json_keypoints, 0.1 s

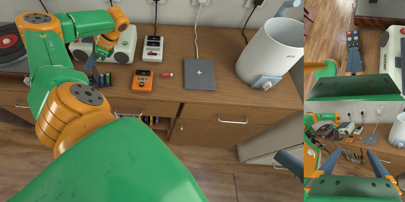R 304 -61 292, 19 88 -43, 89 -34 -32, 80. L 166 510 93, -55 34 -76, 52 85 0, 0. Camera 94 52 543, 32 37 -87, 76 -65 0
{"right": {"points": [282.0, -166.7, 342.8, 260.0, -43.6, 307.4, 348.6, -77.4, 275.7]}, "left": {"points": [231.9, 469.9, 184.9, 170.9, 518.8, 93.3, 160.4, 501.8, 93.4]}}

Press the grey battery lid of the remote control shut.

{"right": {"points": [282.3, -166.9, 342.5, 260.3, -43.7, 307.2, 348.9, -77.5, 275.6]}, "left": {"points": [252.0, 457.6, 180.4, 191.4, 507.0, 88.9, 180.9, 490.0, 88.8]}}
